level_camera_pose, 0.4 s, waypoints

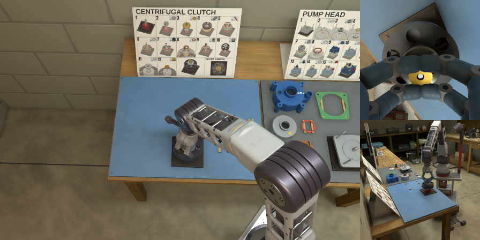R 29 1090 387, -2 100 1, 47 0 88, 0, tips 18 -5 129, 18 5 129, -18 6 130, -18 -4 129. Base. Camera 1199, 0 92 40, 100 0 0
R507773347498600501547500588000t500500500i500500500m500500500r500500500 B500500500

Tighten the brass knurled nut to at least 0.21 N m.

R507773346499600501585501552000t500513491i500478484m500477483r500520484
